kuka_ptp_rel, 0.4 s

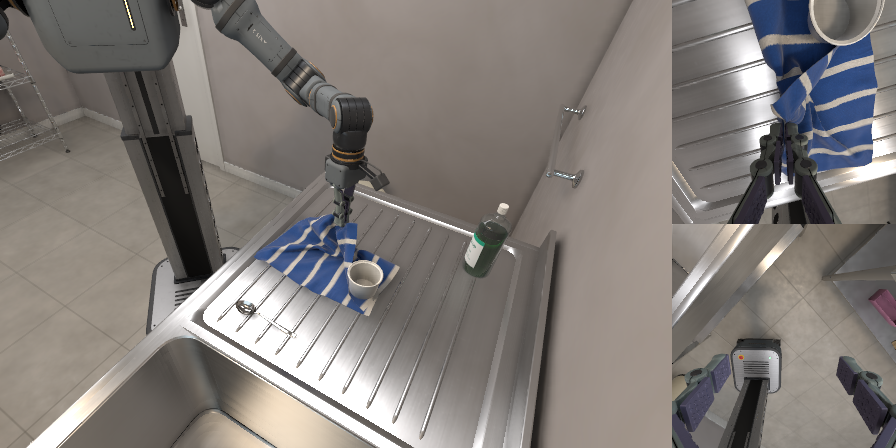R joints 57 0 59 0 -116 0, 642 -216 200, 0 0 -100, 0 -100 0, 106. L joints 14 44 91 46 -99 32, 491 431 83, 8 -4 -100, 51 -86 8, 2. Torso joints 829. Camera 1059 226 601, -71 24 -67, 28 96 5

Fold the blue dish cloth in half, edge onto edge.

L: PTP_REL {A1 -0.30, A2 0.30, A3 0.52, A4 -0.03, A5 0.21, A6 0.07}
L: GRIP(1.9)
